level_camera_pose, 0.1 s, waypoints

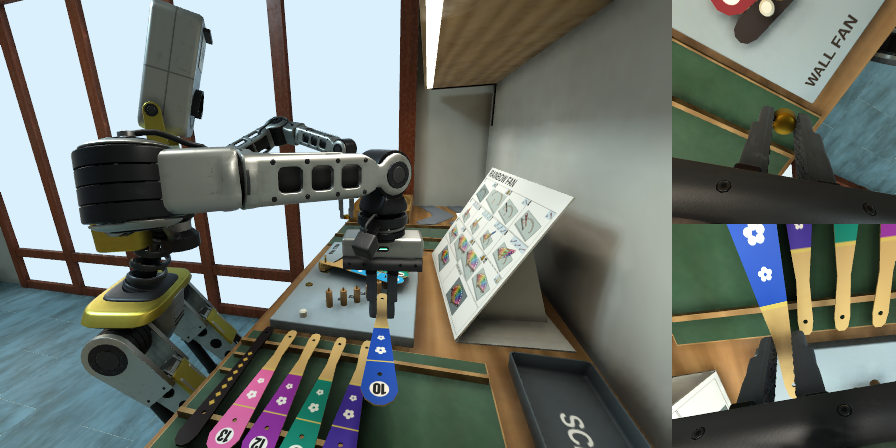R 60 259 425, 0 100 0, -99 0 16, 15. L 24 248 980, 0 100 0, -100 0 -1, 20. Base. Camera 1186, -1 27 96, 100 4 0
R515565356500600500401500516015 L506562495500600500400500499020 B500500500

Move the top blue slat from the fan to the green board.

R518575346500600500403500524000 L506562495500600500400500499000
